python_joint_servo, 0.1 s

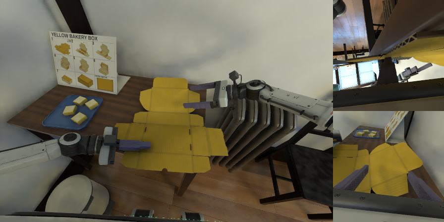R joints 72 45 -89 75 -30 39 -84, 601 -87 866, 28 87 -41, 95 -30 1, 121. L joints 34 68 -73 112 149 -28 75, 370 94 798, 20 -92 -34, 98 20 1, 0. Torso joints 301. Base. Head 3 49. Camera 146 3 1268, 66 3 -75, 5 -100 0
right.servo_j([1.255, 0.778, -1.559, 1.307, -0.527, 0.687, -1.464])
right.gripper.move(0.121)
left.servo_j([0.590, 1.188, -1.266, 1.961, 2.604, -0.485, 1.314])
left.gripper.move(0.000)
torso.move(0.301)
base.move(0.000, 0.000, 0.000)
head.move(0.050, 0.849)

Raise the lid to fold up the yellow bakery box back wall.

right.servo_j([1.227, 0.835, -1.500, 1.385, -0.499, 0.712, -1.524])
right.gripper.move(0.120)
left.servo_j([0.619, 1.185, -1.317, 1.949, 2.543, -0.463, 1.368])
torso.move(0.300)
head.move(0.052, 0.848)
